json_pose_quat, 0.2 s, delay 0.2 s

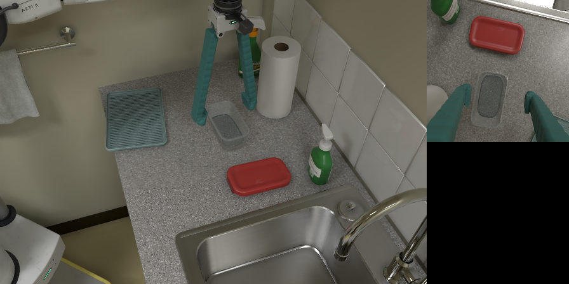R 606 580 129, 0 -2 -100, -63 -78 1, 126. Camera 980 -234 955, -31 61 -73, 90 45 0
{"arm": {"position": [0.606, 0.580, 0.129], "rotation": [0.009, 0.943, -0.332, 0.003], "gripper": 0.126}}

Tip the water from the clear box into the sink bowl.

{"arm": {"position": [0.599, 0.612, 0.113], "rotation": [-0.001, 0.934, -0.358, 0.002]}}
